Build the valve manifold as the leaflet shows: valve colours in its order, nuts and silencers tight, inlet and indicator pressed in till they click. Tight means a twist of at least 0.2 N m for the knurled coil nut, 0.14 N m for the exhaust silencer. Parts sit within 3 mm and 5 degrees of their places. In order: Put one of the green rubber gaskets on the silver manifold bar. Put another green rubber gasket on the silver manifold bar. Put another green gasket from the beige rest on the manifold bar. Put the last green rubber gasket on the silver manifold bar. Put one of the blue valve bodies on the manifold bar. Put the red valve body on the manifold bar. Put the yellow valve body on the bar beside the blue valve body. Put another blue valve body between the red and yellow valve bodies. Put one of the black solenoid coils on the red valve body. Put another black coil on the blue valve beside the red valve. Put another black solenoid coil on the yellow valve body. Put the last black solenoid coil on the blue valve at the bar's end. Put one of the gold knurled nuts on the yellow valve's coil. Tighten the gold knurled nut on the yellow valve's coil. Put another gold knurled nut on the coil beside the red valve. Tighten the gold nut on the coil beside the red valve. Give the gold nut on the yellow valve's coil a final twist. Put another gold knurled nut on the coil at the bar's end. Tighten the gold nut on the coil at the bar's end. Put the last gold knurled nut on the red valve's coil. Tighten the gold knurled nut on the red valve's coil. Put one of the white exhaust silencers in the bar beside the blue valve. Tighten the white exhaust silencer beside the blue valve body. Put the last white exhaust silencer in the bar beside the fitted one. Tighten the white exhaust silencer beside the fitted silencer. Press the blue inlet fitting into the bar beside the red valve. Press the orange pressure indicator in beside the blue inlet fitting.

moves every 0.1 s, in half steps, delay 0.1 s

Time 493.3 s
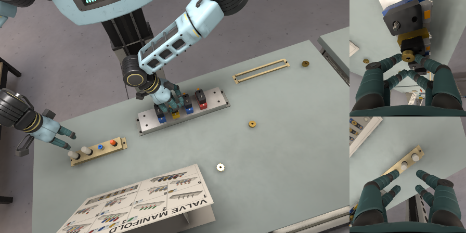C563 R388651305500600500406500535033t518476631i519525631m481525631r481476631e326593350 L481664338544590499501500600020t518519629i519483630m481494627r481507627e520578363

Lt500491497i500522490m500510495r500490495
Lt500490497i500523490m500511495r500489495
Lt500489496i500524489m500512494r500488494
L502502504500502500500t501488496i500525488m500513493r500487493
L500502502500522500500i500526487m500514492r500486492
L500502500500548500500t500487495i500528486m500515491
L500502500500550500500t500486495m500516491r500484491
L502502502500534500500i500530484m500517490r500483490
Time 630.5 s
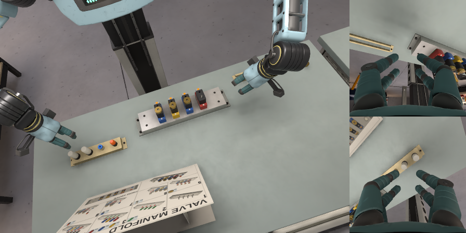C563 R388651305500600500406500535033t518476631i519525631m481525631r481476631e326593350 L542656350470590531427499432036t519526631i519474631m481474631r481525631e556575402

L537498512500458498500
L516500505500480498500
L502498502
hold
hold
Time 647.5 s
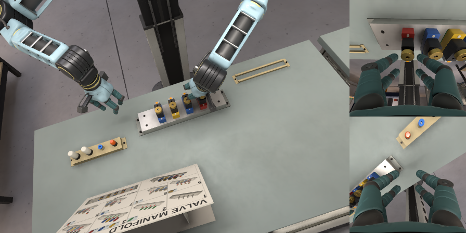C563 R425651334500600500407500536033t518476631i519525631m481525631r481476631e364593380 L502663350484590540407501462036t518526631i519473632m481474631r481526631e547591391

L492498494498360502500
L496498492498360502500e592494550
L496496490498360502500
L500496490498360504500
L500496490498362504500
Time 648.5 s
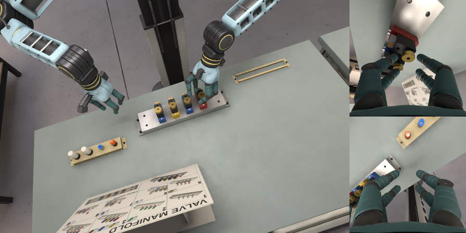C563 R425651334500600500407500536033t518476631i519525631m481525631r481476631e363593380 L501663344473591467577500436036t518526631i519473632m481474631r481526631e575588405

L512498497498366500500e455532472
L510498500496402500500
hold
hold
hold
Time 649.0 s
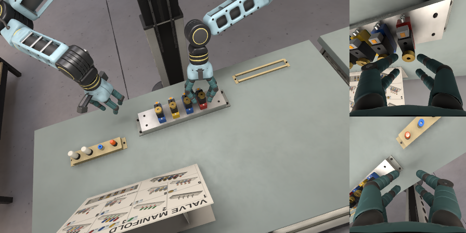C563 R425651334500600500407500536033t518476631i519525631m481525631r481476631e364593380 L503663343502590456600500504036t518526631i519473632m481474631r481526631e568593402

hold
L502498502t500493500i500507500m500506500r500494500
L502500500502502500500t500487500i500513500m500512500r500488500
L502500500502510500500t500488500i500513500m500512500r500488500
L500500500500524500500t500499500i500507500m500506500r500495500
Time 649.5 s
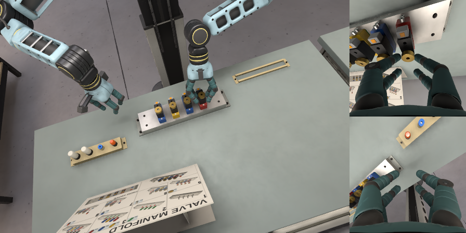C563 R425651334500600500407500536033t518476631i519525631m481525631r481476631e364593380 L503663343502590457600500504022t518519632i519481632m481481631r481519631e568593401

L496500502500554500500t500498499i500504499m500503500r500497500
L494500502500582500500t500492497i500510496m500505498r500495498
L492500506500610500500t500488496i500515494m500510496r500490496e535464518
L492500508500626502500t500486495i500518492m500513494r500487494e527464513
L493498512500636502500i500518493r500491496
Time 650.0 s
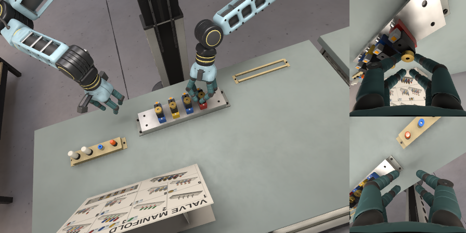C563 R425651334500600500407500536033t518476631i519525631m481525631r481476631e364593380 L502663343481590462589500454020t518518632i519482632m481491629r481509629e572590404

L493498512500638502500
L495498514500640500500m500505498
L497498516500640502500
L501498518500642502500
L503498518500642502500
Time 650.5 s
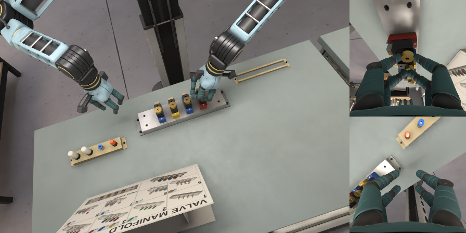C563 R425651334500600500407500536033t518476631i519525631m481525631r481476631e363594380 L500663346458591497507500400019t518517631i519481632m481494628r481507628e572588403

L505498518500642502500
L507498516500640500500
L511500516500640500500
L513498513500640500500
L514498509500640500500
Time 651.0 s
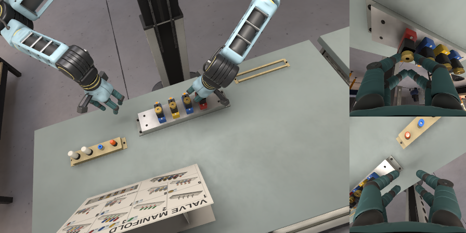C563 R425651334500600500407500536033t518476631i519525631m481525631r481476631e363594380 L501663350475590536418500443019t518517631i519482632m481494628r481507628e556592394

L516498507500640500500
L516500503500640498500
L516500501500640498500
L514500497498640498500
L514498495500640500500
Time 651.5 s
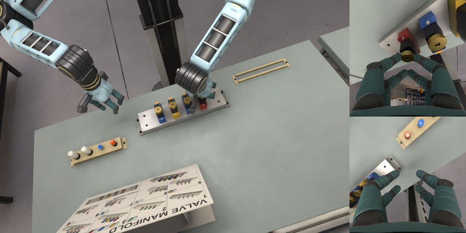C563 R425651334500600500407500536033t518476631i519525631m481525631r481476631e364594380 L505663350518590540409500542019t518517631i519482632m481494628r481507628e538590388

L512498493500640500500
L510498492500640500500
L508500490500640500500
L503500488500638500500
L501500488500638500500e536454502
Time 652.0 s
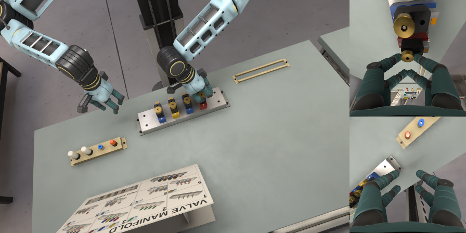C563 R425651334500600500407500536033t518476631i519525631m481525631r481476631e364594380 L507663347543590504490500600019t518517631i519482632m481494628r481507628e539584387

L498498490500630500500e540452506
L498498494500594500500e534464506
hold
hold
hold
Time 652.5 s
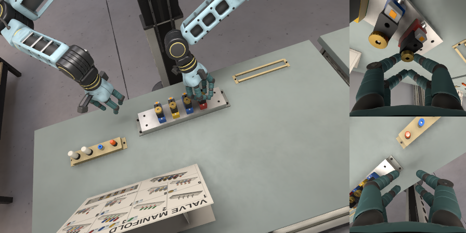C563 R425651334500600500407500536033t518476631i519525631m481525631r481476631e364594380 L507663344535590474558500581019t518517631i519481632m481494628r481507628e547576388

hold
L502500502500498500500t500491497i500514494m500503498r500497498
L502498502500488500500t500497499i500505498m500501499r500499499
L502498506500452500500t500501500i500499500m500499500r500501500
L504496510500412500500t500503500i500497500m500497500r500503500
L505496514500380500500t500505500i500495500m500495501r500505501
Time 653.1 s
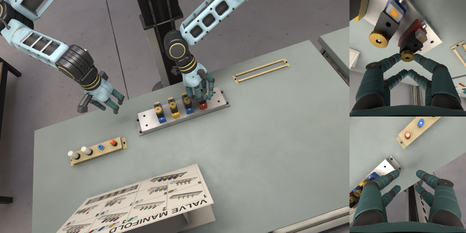C563 R425651334500600500407500536033t518476631i519525631m481525631r481476631e364594380 L507663345537590478551500586022t518519632i519480632m481493628r481507628e546576388

L501496516500366500500t500509499i500491499m500485502r500514502
L499498518500362500500t500508499i500495499m500485502r500514502
L497500518500360500500t500503499m500487502r500512502
L497500516500360500500t500499500
L493500514500360500500m500496501r500504501
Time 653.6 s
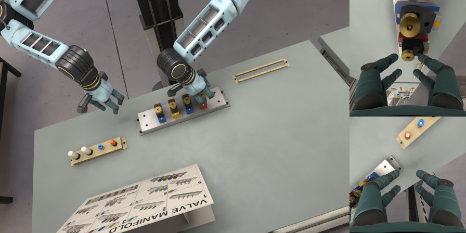C563 R425651334500600500407500536033t518476631i519525631m481525631r481476631e364594380 L507663348540590518460500592038t518528631i519473631m481478630r481521630e537584387

L492500510498362500500
L490500508498362500500i500501500
L490500506498362500500
L490498504500360500500r500501500
L490498500500360500500
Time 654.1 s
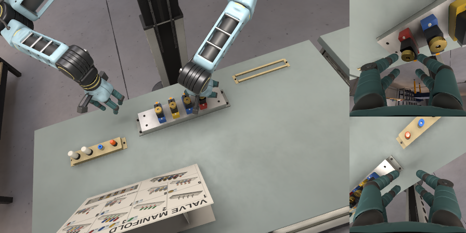C563 R425651334500600500407500536033t518476631i519525631m481525631r481476631e363594380 L504663350506590543401500513036t518526631i519474631m481474631r481525631e541590389

L490498498500360502500
L490498496500360502500
L492498494500360502500
L494498492500360502500
L496498490498360502500
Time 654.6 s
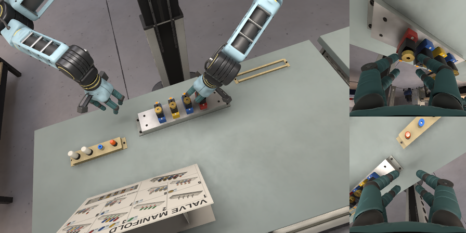C563 R425651334500600500407500536033t518476631i519525631m481525631r481476631e363594380 L501663349467590527439501421035t518526631i519474631m481474631r481526631e560592396

L500498490498360502500e566472541
L502496490498360502500e549466532
L504496492498362504500
L504498494498362504500
L506500494498362504500
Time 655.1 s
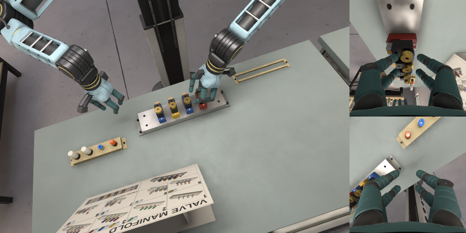C563 R425651334500600500407500536033t518476631i519525631m481525631r481476631e363593380 L500663345461591484537500407035t518526631i519474631m481474631r481526631e573587404

L508500496500360502500
L510500496498358502500e467532479
L512498495498366500500e457542476
L510498498498404500500e463538482
L506498500498448500500
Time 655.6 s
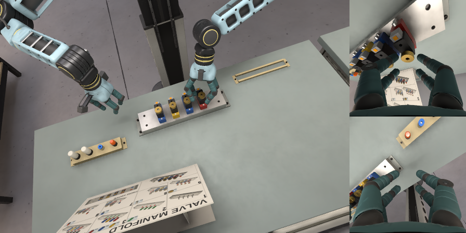C563 R425651334500600500407500536033t518476631i519525631m481525631r481476631e364593380 L503663343492590458598500482035t518526631i519474631m481474631r481526631e571590402

hold
hold
hold
Lt500494500i500506500m500506500r500495500
L500500504500502498500t500488500i500512500m500512500r500489500
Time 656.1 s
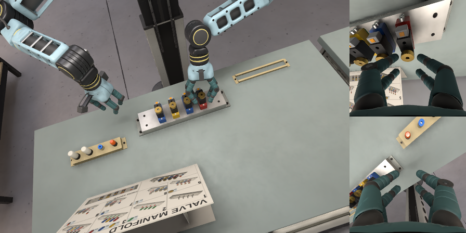C563 R425651334500600500407500536033t518476631i519525631m481525631r481476631e364593380 L504663343502590456600500504035t518526631i519474631m481474631r481526631e568593401

L500500504500512498500t500488500i500512500m500512500r500489500
L498498504500526498500t500499500i500502500m500502500r500497500
L496500504500554500500t500497498i500506497m500503498r500497498
L494500506500582500500t500494497i500512495m500507496r500493497
L492500506500610500500t500491496i500514494m500511495r500490496e533468519
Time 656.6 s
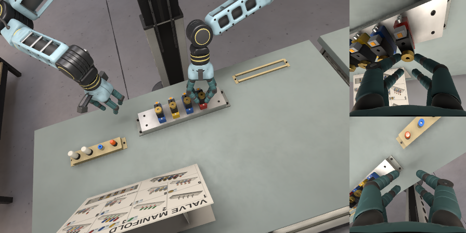C563 R425651334500600500407500536033t518476631i519525631m481525631r481476631e363593380 L503663343497590457600499491022t518519631i519481631m481484631r481517630e569592402

L490498510500626500500e527462513
L493498512500636502500t500490497i500515495m500506498r500494498
L495498512500638502500
L497498514500640502500
L497498516500640502500
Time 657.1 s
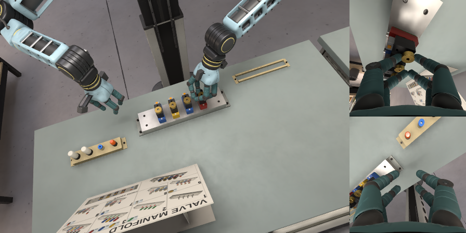C563 R425651334500600500407500536033t518476631i519525631m481525631r481476631e363593380 L500664345465591476555499417020t518518630i519482631m481494627r481508627e574586405

L499498516502642502500
L501498518502642502500
L505498516500642502500
L507498516500640502500
L511498516500640500500
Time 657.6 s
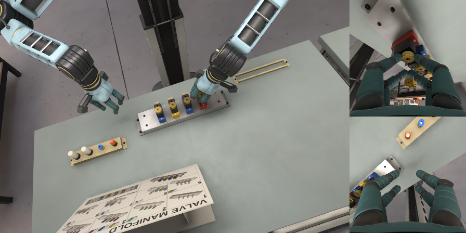C563 R425651334500600500407500536033t518476631i519525631m481525631r481476631e363593380 L500664348461590519456500410020t518518631i519482631m481494627r481508627e564591398

L511498514500640500500
L513500511500640498500
L514500507500640498500
L514498505498640498500
L514498501500640500500
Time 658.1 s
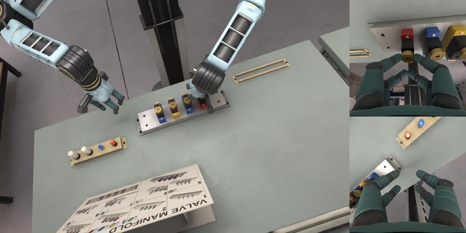C563 R425651334500600500407500536033t518476631i519525631m481525631r481476631e363593380 L503664350496590544400500491020t519518631i519482631m481494627r481508627e543591389

L514500499500642500500
L514500495500642498500
L512500493498642498500
L510500492498642498500
L508500490500640500500
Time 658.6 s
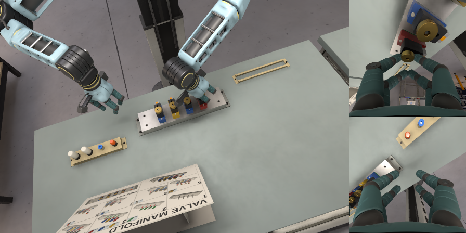C563 R425651334500600500407500536033t518476631i519525631m481525631r481476631e364593380 L506664349535590526441500581020t519518631i519482631m481494627r481508627e536587387

L504500490500640500500
L502500490502640500500
L498498490502632500500
L498498494502592500500
L498498498500548500500
